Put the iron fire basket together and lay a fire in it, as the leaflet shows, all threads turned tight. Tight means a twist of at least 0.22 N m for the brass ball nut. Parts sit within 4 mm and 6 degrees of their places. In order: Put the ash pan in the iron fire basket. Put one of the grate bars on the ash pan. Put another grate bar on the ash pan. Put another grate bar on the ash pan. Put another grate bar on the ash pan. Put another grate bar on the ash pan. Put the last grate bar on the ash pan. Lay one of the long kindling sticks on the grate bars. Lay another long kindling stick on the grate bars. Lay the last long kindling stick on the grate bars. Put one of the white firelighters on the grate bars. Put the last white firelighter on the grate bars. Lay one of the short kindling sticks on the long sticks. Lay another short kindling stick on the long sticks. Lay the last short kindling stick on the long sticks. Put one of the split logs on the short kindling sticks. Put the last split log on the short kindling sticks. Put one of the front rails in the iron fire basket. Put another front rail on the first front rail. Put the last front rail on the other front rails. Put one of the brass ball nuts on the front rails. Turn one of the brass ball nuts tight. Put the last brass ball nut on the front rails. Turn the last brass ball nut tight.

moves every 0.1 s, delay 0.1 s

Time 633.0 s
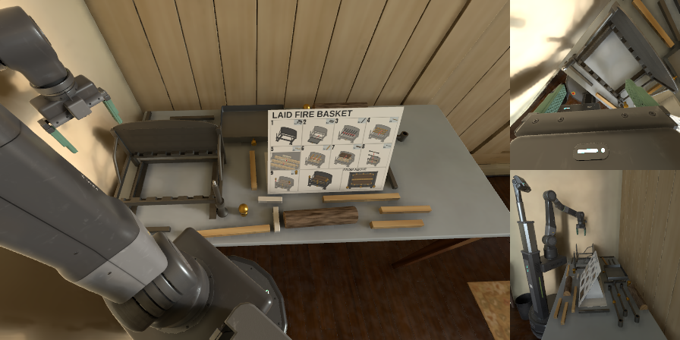C557 R404607346500600500562500578110e445502277

hold
R500497499
R500490499e500491500
R500482499e500482500
R500478500e500478500
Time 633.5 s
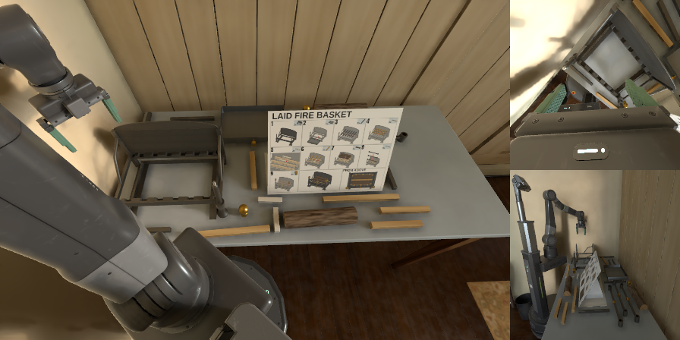C557 R404606346500600500562500578110e445502276

R501479500e500479500
R501483500e499481501
R500492499e499489501
hold
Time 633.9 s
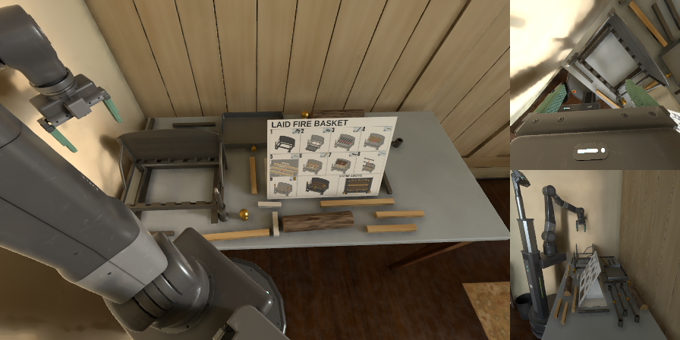C557 R404607346500600500562500578110e445502277

hold
hold
hold
hold
B498496500
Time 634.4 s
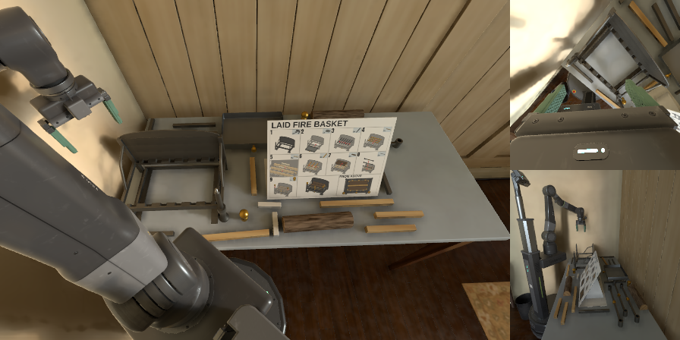C557 R404607346500600500562500578110e445502277

B494487500
R502499500 B488476500
B483467500
B480459500
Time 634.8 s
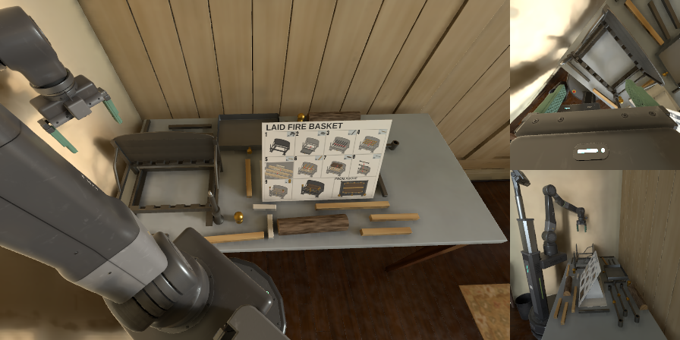C557 R404607346500600500562500578110e446502277

B477452500
B474446500
B471442500
B470440500
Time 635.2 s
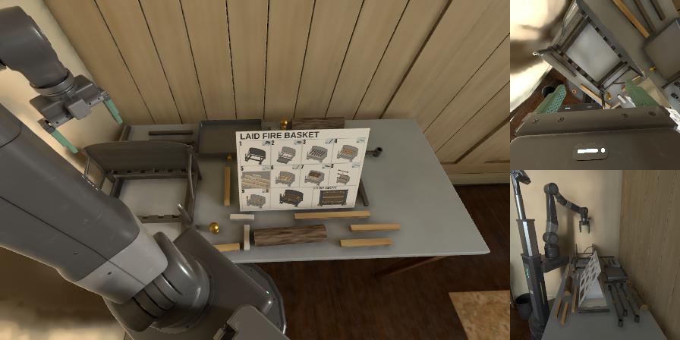C557 R404607346500600500562500578110e446502277

B470440500
B471442500
B473445500
B475449500
